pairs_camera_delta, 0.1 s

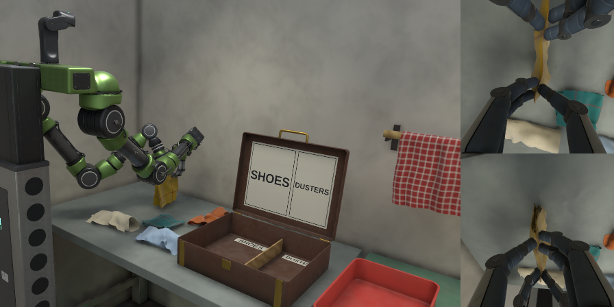R -287 105 2033, -25 95 20, 80 32 -51, 0, tips 0 -9 145, 12 10 146, -12 7 147. L -343 121 1959, -7 90 43, 80 31 -51, 0, tips 0 9 146, 12 -6 147, -12 -11 146. Base. Camera 1532, 5 -97 -23

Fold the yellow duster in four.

R: position x=+5 y=+5 z=-1 rotation rx=+0.4 ry=-0.1 rz=+0.3 grip=-1 thumb thumb_x=+0 thumb_y=+12 thumb_z=-6 index index_x=+0 index_y=-9 index_z=-4 middle middle_x=+0 middle_y=-12 middle_z=-6 | L: position x=+5 y=+5 z=-3 rotation rx=+0.2 ry=+0.3 rz=+1.0 grip=-1 thumb thumb_x=+0 thumb_y=-15 thumb_z=-7 index index_x=+0 index_y=+12 index_z=-5 middle middle_x=+0 middle_y=+8 middle_z=-3 | base forward=+0 left=+0 turn_left=+0.0
